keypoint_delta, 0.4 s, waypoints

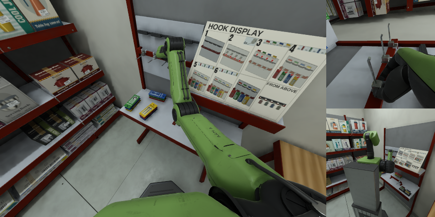R 25 324 663, 37 66 65, -87 0 50, 5, tips 15 33 124, 15 61 125, 7 45 63, -10 43 56. Base. Head -6 50. Camera 715, 0 77 64, 100 0 0

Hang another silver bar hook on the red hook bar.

R500506500496499502504499498t500499500i500501500m500500500r500499501 B500500500
